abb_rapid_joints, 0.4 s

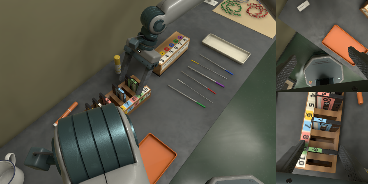R joints -41 106 22 105 107 -45 -23, 567 -490 82, 32 27 -91, 65 -76 0, 84. L joints 103 4 -80 75 -80 103 -107, 617 -69 282, 0 0 -100, 0 -100 0, 128. Torso joints 646. Camera 584 18 754, -5 -57 -82, -100 7 1
T_ROB_R: MoveAbsJ [-40.7,106.1,22.4,105.4,107.2,-45.1,-23.4], vmax, fine, tool0;
T_ROB_R: g_MoveTo 84.2;
T_ROB_L: MoveAbsJ [102.6,4.0,-80.3,75.2,-80.3,103.3,-106.6], vmax, fine, tool0;
T_ROB_L: g_MoveTo 128.0;
Set_torso [645.8];

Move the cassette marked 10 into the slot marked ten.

T_ROB_R: MoveAbsJ [-38.3,105.8,22.5,105.6,107.6,-47.4,-23.1], vmax, fine, tool0;
T_ROB_L: MoveAbsJ [102.6,4.0,-80.2,75.3,-80.3,103.3,-106.5], vmax, fine, tool0;
